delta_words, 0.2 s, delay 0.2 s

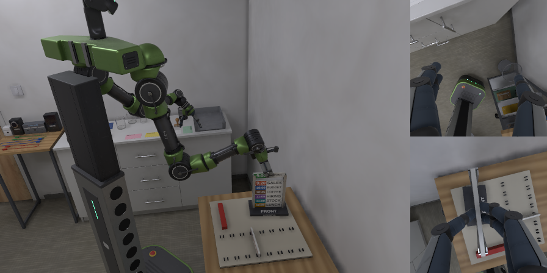R 257 834 1142, 35 93 -11, -8 -8 -99, 2, tips 0 -11 145, 12 8 146, -12 9 146. L -158 898 1842, 5 100 5, 95 -3 -30, 126, tips 0 75 145, 12 -74 147, -12 -74 147. Base. Camera 1870, -3 47 88, 100 6 0

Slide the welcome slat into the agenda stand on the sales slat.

R right 1 down 17 tipleft 2 close 2t500513494i500486493m500488495 L right 0 B500500500
